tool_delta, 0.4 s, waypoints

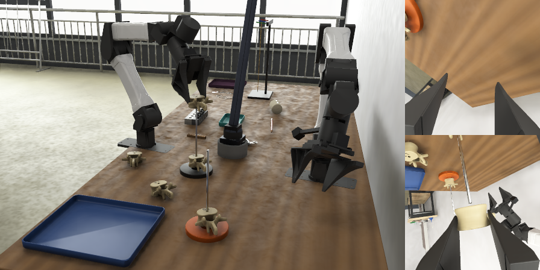R -16 314 1149, 38 55 -74, 89 -1 45, 47. L 248 428 859, -26 87 -41, 94 33 11, 75. Camera 538, 0 34 94, 100 -1 0

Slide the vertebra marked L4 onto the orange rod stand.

R437475536504500502496
